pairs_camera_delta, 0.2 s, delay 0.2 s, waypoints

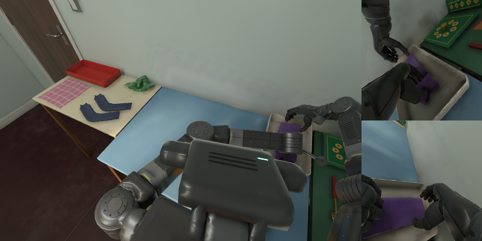R 538 18 816, 3 64 77, -43 -68 59, 60, tips 15 9 124, 21 84 125, 4 84 125, -12 85 122, -27 87 109. L 468 148 765, 8 64 76, -69 58 -42, 17, tips 16 -36 121, 21 -68 124, 4 -69 124, -12 -69 122, -27 -71 109. Base. Camera 725, -5 -67 -74

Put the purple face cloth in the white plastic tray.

R: position x=+0 y=+0 z=+1 rotation rx=+0.1 ry=+0.1 rz=+0.7 grip=-1 thumb thumb_x=+0 thumb_y=+0 thumb_z=+0 index index_x=+0 index_y=+0 index_z=+0 middle middle_x=+0 middle_y=+0 middle_z=+0 ring ring_x=+0 ring_y=+0 ring_z=+0 little little_x=+0 little_y=+0 little_z=+0 | L: position x=+0 y=-1 z=-1 grip=+3 thumb thumb_x=-1 thumb_y=+4 thumb_z=+2 index index_x=+0 index_y=+2 index_z=+0 middle middle_x=+0 middle_y=+1 middle_z=+0 ring ring_x=+0 ring_y=+3 ring_z=+0 little little_x=+0 little_y=+3 little_z=+0 | base forward=+0 left=+0 turn_left=+0.0
